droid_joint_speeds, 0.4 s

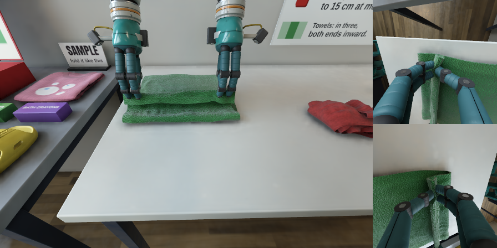R joints 88 19 -73 35 96 -99 -149, 530 -93 876, -35 0 -94, -94 -2 35, 0, tips 0 -9 145, 12 7 147, -12 9 147. L joints 87 26 -78 41 -79 97 32, 525 128 872, -36 1 -93, 93 1 -36, 0, tips 0 8 145, 12 -8 146, -12 -8 147. Torso joints 483. Base. Head 0 40. Camera 193 0 1049, 77 0 -64, 0 -100 0

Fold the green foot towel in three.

[-0.04, 0.09, 0.01, 0.21, 0.00, 0.01, 0.11, 1.00, 0.000, 0.000, 0.000, 0.000, 0.000, 0.000, 0.000, 0.000, 0.000, -0.02, 0.06, 0.01, 0.15, 0.01, -0.02, 0.09, 1.00, 0.000, 0.000, 0.000, 0.000, 0.000, 0.000, 0.000, 0.000, 0.000, 0.000, 0.011, 0.000, 0.000, 0.00, 0.00]
